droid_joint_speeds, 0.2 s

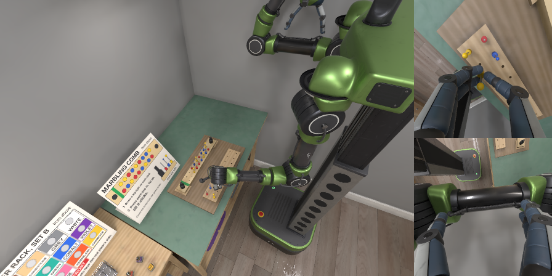R joints 0 78 130 0 112 0, 260 -219 1526, 0 0 -100, 100 0 0, 126, tips 0 -75 146, 12 74 147, -12 74 147. L joints 34 -10 111 38 -86 111, 399 357 894, 0 0 -100, 81 -59 0, 1, tips 0 10 145, 12 -8 146, -12 -9 146. Torso joints 726. Base. Camera 77 759 1898, 42 -50 -76, -83 -55 -9

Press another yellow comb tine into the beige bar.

[0.00, -0.01, -0.01, 0.00, 0.01, 0.00, 0.00, 0.000, 0.000, 0.000, 0.000, 0.000, 0.000, 0.000, 0.000, 0.000, -0.33, 0.50, -0.35, -0.07, -0.01, 0.27, 1.00, 0.000, 0.000, 0.000, 0.000, 0.000, 0.000, 0.000, 0.000, 0.000, 0.000, 0.000, 0.000, 0.00]
